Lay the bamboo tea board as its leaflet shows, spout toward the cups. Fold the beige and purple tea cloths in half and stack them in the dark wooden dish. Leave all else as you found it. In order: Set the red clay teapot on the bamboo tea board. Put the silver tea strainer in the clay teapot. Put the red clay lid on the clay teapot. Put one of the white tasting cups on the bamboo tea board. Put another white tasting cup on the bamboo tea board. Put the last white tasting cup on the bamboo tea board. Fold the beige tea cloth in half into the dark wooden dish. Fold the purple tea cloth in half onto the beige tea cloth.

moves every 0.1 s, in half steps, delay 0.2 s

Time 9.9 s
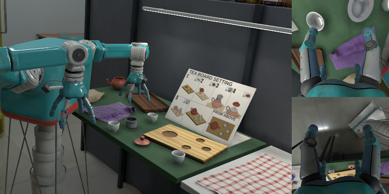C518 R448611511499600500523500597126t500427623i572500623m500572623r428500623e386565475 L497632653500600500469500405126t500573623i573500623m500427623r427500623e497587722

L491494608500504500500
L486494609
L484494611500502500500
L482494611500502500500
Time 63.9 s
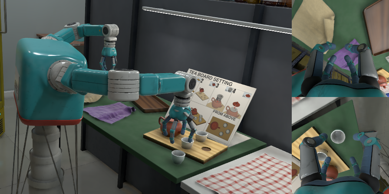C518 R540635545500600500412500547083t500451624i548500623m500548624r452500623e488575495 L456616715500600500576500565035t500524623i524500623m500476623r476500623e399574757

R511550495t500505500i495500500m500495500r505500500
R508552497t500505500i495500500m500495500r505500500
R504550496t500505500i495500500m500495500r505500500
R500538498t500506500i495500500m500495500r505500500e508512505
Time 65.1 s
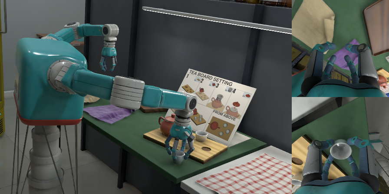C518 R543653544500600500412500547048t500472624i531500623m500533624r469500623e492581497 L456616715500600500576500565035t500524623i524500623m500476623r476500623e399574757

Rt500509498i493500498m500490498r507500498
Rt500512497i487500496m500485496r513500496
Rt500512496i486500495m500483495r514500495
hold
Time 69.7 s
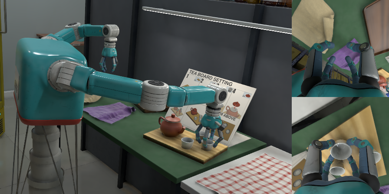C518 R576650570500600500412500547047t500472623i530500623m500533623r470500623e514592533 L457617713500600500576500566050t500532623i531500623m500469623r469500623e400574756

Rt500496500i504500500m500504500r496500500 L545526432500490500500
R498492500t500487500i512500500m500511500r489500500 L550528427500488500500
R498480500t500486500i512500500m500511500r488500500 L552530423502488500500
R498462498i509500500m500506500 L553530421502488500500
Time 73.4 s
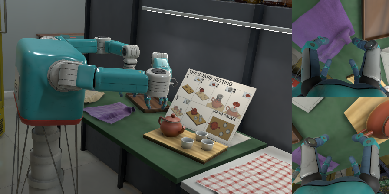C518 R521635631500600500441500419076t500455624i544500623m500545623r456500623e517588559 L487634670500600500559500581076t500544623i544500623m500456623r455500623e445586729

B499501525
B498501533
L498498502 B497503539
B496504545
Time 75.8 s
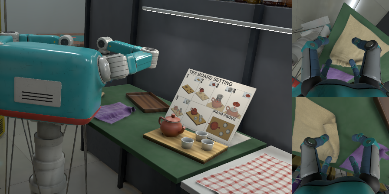C518 R446634718500600500543500410076t500455624i544500623m500545623r456500623e509588678 L396634707500600500457500590076t500544623i544500623m500456623r455500623e327586700

B501555530
B500557513
L504496498 B499559510
B498559517
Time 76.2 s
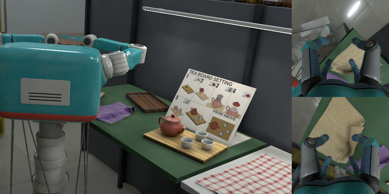C518 R428635725500600500557500418076t500455624i544500623m500545623r456500623e495588698 L379635706500600500443500582076t500544623i544500623m500456623r455500623e311586685

B498559516
hold
hold
R500498498500502500500
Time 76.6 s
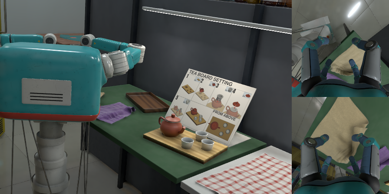C518 R424635726500600500560500420076t500455624i544500623m500545623r456500623e493587701 L377635705500600500440500580076t500544623i544500623m500456623r455500623e309586683

R502498498
hold
hold
hold
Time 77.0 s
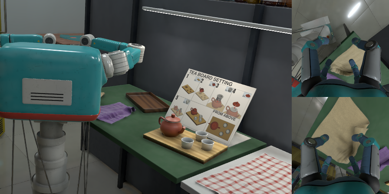C518 R425635726500600500559500419076t500455624i544500623m500545623r456500623e492588702 L377635706500600500440500580076t500544623i544500623m500456623r455500623e309586682

hold
hold
R504498515 L507498509 B500500500
R507496533 L516496520
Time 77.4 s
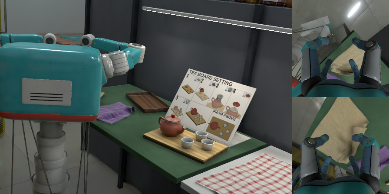C518 R425635726500600500559500419076t500455624i544500623m500545623r456500623e493588701 L377635705500600500441500580076t500544623i544500623m500456623r455500623e309586683

R512496556 L528496535
R510502579500498500500 L535500550500498500500
R513498582 L543496553
R520496579 L545496553
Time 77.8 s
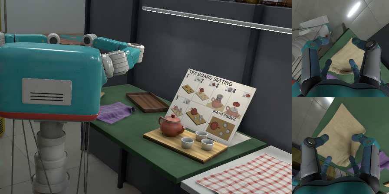C518 R427635736500600499559500419076t500455624i544500623m500545623r456500623e491587702 L381635712500600499440500580076t500544623i544500623m500456623r455500623e314585685

R515498564 L535500546
R509498545 L525498533
R506496521 L513496513
hold
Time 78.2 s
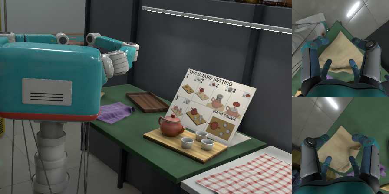C518 R430635751500600499560500420076t500455624i544500623m500545623r456500623e484587703 L390635722500600499440500580076t500544623i544500623m500456623r455500623e326585687

L500496498
L500496498500502498500
hold
R500496498 L500498498500500500500
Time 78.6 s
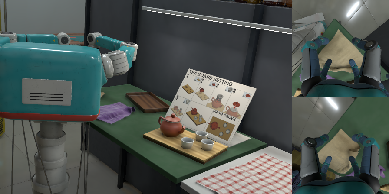C518 R430635753500600500560500420076t500455624i544500623m500545623r456500623e483586703 L391635723500600500440500580076t500544623i544500623m500456623r455500623e329585687

hold
R500498498t500504500i496500500m500496500r504500500 L500500498t500496500i496500500m500504500r504500500
R500508496500498498500t500510500i495500500m500495500r505500500 L498510498500498500500t500495500i495500500m500505500r505500500
R500524496t500505500i495500500m500495500r505500500 L498524496500496500500t500495500i495500500m500505500r505500500
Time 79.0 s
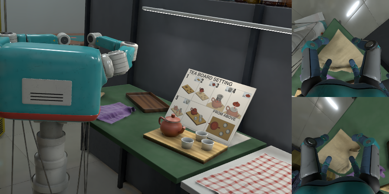C518 R430635753500600500560500420076t500455624i544500623m500545623r456500623e483586703 L391635723500600500440500580076t500544623i544500623m500456623r455500623e329585687

R501544494498494500500t500506499i495500500m500495499r505500500 L498544496500494498500t500495500i495500500m500505500r505500500
R503558490498492500500i495500500m500495499r505500500 L499558494500492498500t500495500i495500500m500505500r505500500
R503566490498492500500t500501500i498500500m500498500r502500500 L497564494500490498500t500499500i499500500m500501500r501500500
R503562492498494500500t500505499i493500499m500493499r507500499 L497562494502492498500t500495499i492500498m500508498r508500498
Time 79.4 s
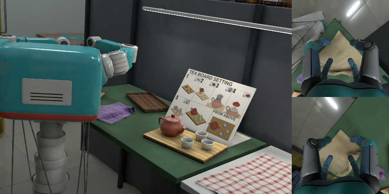C518 R431642752500600499562499422062t500463623i539500623m500539623r461500623e483589703 L390642723501600500437501578064t500538623i539500623m500461623r461500623e328588687

R503552494t500501500i498500500m500498500r502500500 L498554496t500498500i498500500m500503500r503500500
R500540496t500504499i494500499m500494499r506500499 L500540498500498500500t500495500i492500499m500508499r508500499
R500528498t500498501i501500501m500501501r499500501 L500528498t500501501i501500501m500499501r499500501
R500518498 L500518498
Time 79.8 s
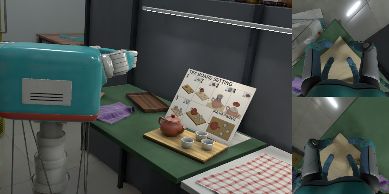C518 R431655751501600498565498424054t500467623i534500623m500534622r466500623e483596702 L390655722502600500434501575054t500534623i534500623m500467623r466500623e327596686

L500508498t500502500
R498500500i501500500r499500500
Lm500498500r497500500
Li502500500
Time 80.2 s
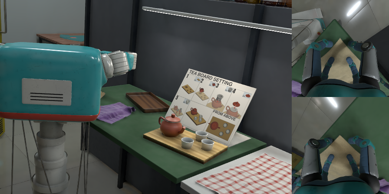C518 R431659751501600498565498424056t500465623i535500623m500535623r466500623e483598702 L390659722502600500434501575054t500534623i533500623m500467623r468500623e327598686

Lm500497500r496500501
R500498498 Li503500500
R500500498 Lr496500501
R500504498
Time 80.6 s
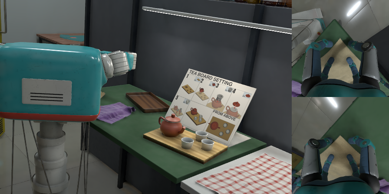C518 R431659751501600498565498424056t500465623i535500623m500535623r465500623e483599702 L390659722502600500434501575055t500535623i533500623m500466623r467500623e327598686

Lr495500501
Li502500501m500498501
Rt500500499
Lr494500502
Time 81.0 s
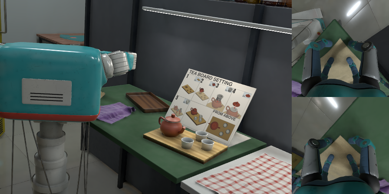C518 R431659751500600498565499424056t500465623i535500623m500535623r466500623e483599702 L390659722502600500434501575056t500535623i535500623m500466623r467500623e327598686

Rt500504500i497500500m500496500r503500500 Lt500497500i498500500m500502500r500500501
R500504498t500511500i488500500m500488500r512500500 L500502498t500489500i489500500m500511500r511500500
R500506498t500511500m500488500 Lt500489500i488500500m500512500r512500500
Rt500512500i488500500m500487499r510500500 L498504498t500488500i488500500m500512500r513500500
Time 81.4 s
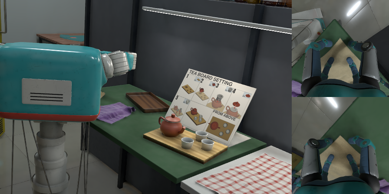C518 R431659751501600498565498424053t500467623i534500623m500534623r466500623e483599702 L390659722502600500434501575053t500533623i534500623m500466623r467500623e327598686

Rt500511500i487500500m500500499r499500499 Lt500488500i488500500m500513500r500500499
Rt500504500i495500499m500493498r506500498 Lt500495500i494500499m500505499r506500498
Rt500506496i488500494m500481494r517500494 Lt500495497i490500496m500510496r517500495
R500508500t500511493i481500489m500473490r526500490 L496506498t500489494i483500491m500518491r526500491
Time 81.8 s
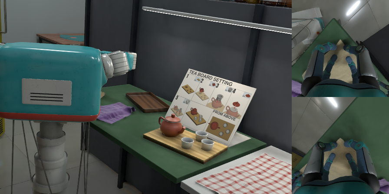C518 R431659750501600498565498424035t500482623i520500624m500530624r471500623e482599702 L391658722503600501434501575025t500518623i520500624m500480624r469500624e327598686

Rt500513493i481500489m500473488r524500489 Lt500486493i479500489m500522488r527500489
Rt500509496i488500494m500483492r514500494 L500502496i485500492m500516491r517500492
R502500498i490500495m500489495 Lm500511494
Rt500507497i489500495r509500496 Lt500491496i488500494r511500495
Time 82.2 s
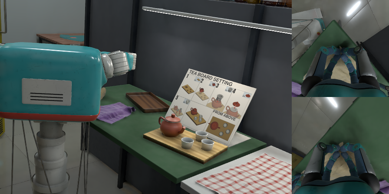C518 R431660751500600498565498424008t500489619i508500617m500511618r491500617e482599702 L390659722502600500434501575005t500511619i508500618m500493618r490500618e327599686

R502502498t500508496m500488494r510500495
Ri488500494 L500502496i488500493m500512493r512500494
R502504498r511500494 Lt500490495i487500492
Rt500509495 Lm500513492r513500493
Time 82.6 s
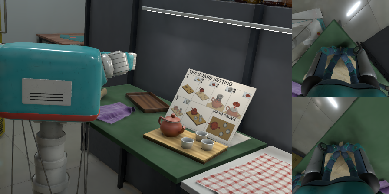C518 R431660751500600498565499424008t500489619i508500618m500511619r491500618e482599702 L390659722502600500434501575004t500511620i508500619m500493619r490500619e327598686

Rt500509496i487500493m500487493
hold
Rt500509495
Rt500510495r512500494
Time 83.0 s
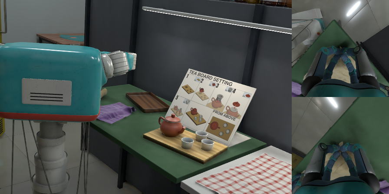C518 R431660751500600498565499424007t500490620i508500618m500511619r491500618e482599702 L390659722502600501434501575004t500510620i508500619m500493619r490500619e327598686

Rm500486492
Ri486500492r512500493
hold
R502504498r512500493 L502500496
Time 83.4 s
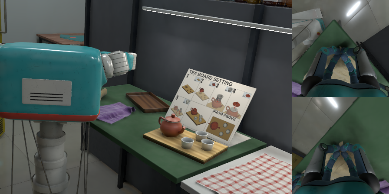C518 R431660751500600499565499424007t500490620i508500619m500510619r491500619e482599702 L390659722502600501434501575004t500510620i508500619m500493619r490500619e327598686

R502490498 L502488496
R502476498 L500474496
R502464498i485500492m500485492r512500493 L498462500i486500492
R500460498 L500460498t500489494
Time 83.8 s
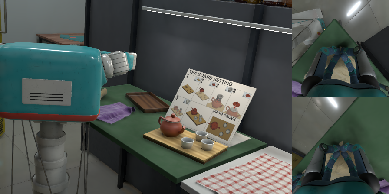C518 R431659751501600498565498424006t500490620i508500619m500510620r492500619e483599702 L390658722502600500434501575004t500510620i508500619m500493619r490500619e327598686

R502472498t500510494m500485491r513500492 L500474498
Lm500514491
R500496500i484500491 L500496500r514500492
hold
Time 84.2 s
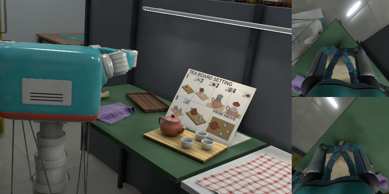C518 R431653751501600498565498424006t500491620i508500619m500510620r492500619e483595702 L390652722502600500434501575004t500510621i508500619m500493619r490500619e327595687

hold
Rt500510494
R500494498 L500496498
R500488498502500500500 L498490498
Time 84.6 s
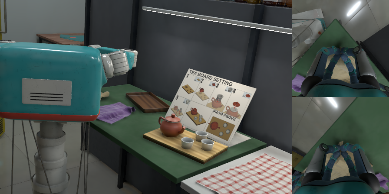C518 R431652751501600498565498424006t500491620i508500619m500510620r492500619e483595702 L390652722502600500434501575004t500510621i508500619m500493619r490500619e327594687

R500480496 L498480498502502500500
R500472496502502500500 L498470500504504500500
R502460496504504502500 L498460502504504502500
R502446496506506503500 L498448504506504503500
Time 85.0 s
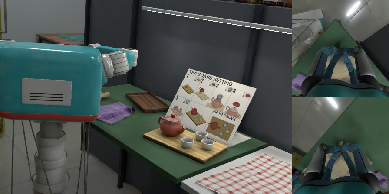C518 R431650751500600499565499424006t500491620i508500619m500510620r492500619e484594702 L390649722502600501435500576004t500510621i508500619m500493619r490500619e326593687

R502434496508508503500 L495436506508508503500
R500424498512510503500 L491428511510510503500
R498420500514512503500 L486422519514512503500
R496414504516516504500 L483416524517516506500
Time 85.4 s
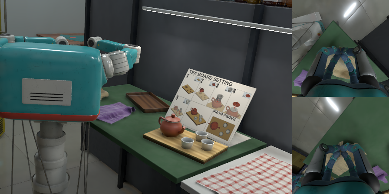C518 R431638750498600504561504421006t500491620i508500620m500510620r492500619e487589702 L389638724500600506438495579004t500510621i508500619m500493619r490500619e326587687

R491414505520518504500 L479416532519518506500
R489416507521520506500 L476418538521520506500
R487422509523520507500 L473422543521522506500i485500491
R485426512523522507500 L471428547523524507500
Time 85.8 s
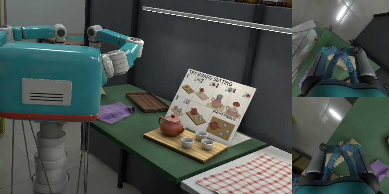C518 R430621752497598518551517415006t500491620i508500620m500510620r492500619e490580701 L385621731498598519448483584004t500510621i508500619m500493619r490500619e324577686

R483432512523522507500 L471434547523522507500
R483440510523520507500 L473440543523520507500
R485446508521518506500 L476446540521518506500
R487452509517518506500 L478454536517518506500
